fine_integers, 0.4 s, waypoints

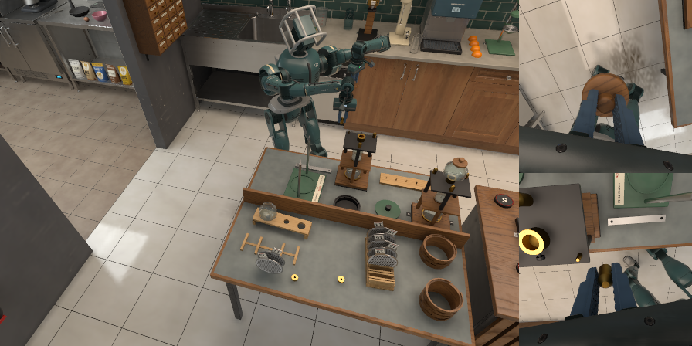R 549 -64 384, 0 0 -100, -59 -81 0, 17. L 312 201 397, 1 0 -100, 26 -96 1, 20. Base. Camera 1606 -1054 1480, -62 29 -73, 47 88 -5
54870,-6417,38368,29845,-9701,-52,1686,31152,20103,39682,31086,4161,217,2020,0,0,0

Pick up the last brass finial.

58750,-4109,35865,29068,-11990,44,28,31173,20126,39668,31074,4160,205,858,-2,-8,0
